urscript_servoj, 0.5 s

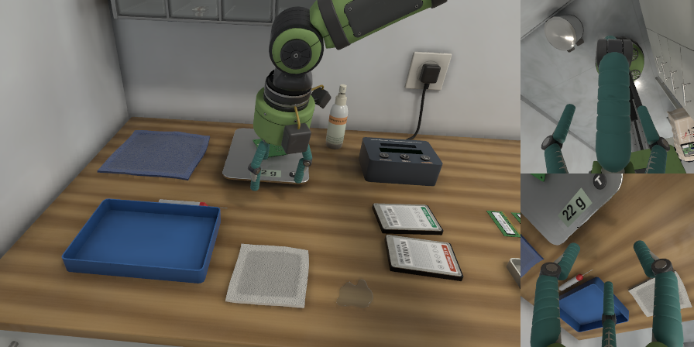R joints -2 103 -29 90 91 -54 -83, 355 -619 76, 9 -21 -97, -99 11 -11, 74. L joints 108 -1 -88 68 106 -98 71, 471 -73 291, 0 0 -100, 0 -100 0, 102. Torso joints 813. Camera 346 -107 401, 5 -84 -54, -100 -8 3
servoj([-0.0342, 1.7959, -0.5137, 1.5685, 1.5817, -0.9355, -1.4407]) # right
rq_move(70) # right
servoj([1.8844, -0.0230, -1.5425, 1.1921, 1.8570, -1.7044, 1.2396]) # left
rq_move(0) # left
set_torso([0.813])

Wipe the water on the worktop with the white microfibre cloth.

servoj([-0.0567, 1.7043, -0.4051, 1.8486, 1.5322, -1.0820, -1.1756]) # right
rq_move(78) # right
servoj([1.8853, -0.0217, -1.5417, 1.1937, 1.8573, -1.7043, 1.2403]) # left
